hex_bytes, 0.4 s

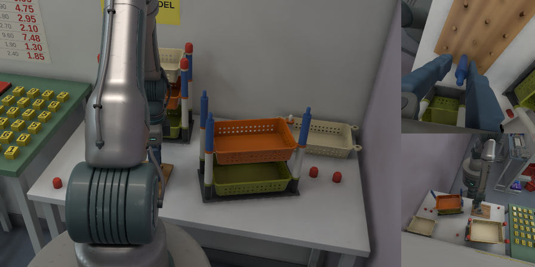R -119 778 932, 0 100 0, -6 0 100, 33. Base. Camera 849, 1 59 81, 100 -1 0

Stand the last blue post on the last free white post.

7FD7F6809800800800E28800800800
